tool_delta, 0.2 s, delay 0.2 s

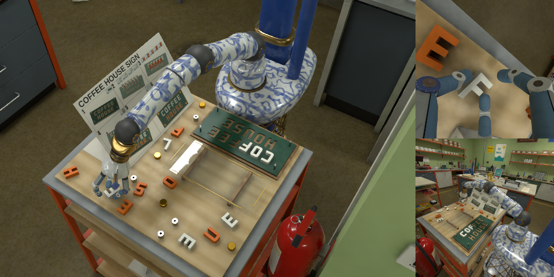R -311 1171 704, -34 91 -25, -87 -20 45, 41, tips 0 -29 147, 25 15 146, -24 14 146. Base. Camera 1209, 1 79 62, 100 -1 0

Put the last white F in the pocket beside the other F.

R500500501500500500490t500508500i500500500m506496500 B500500500
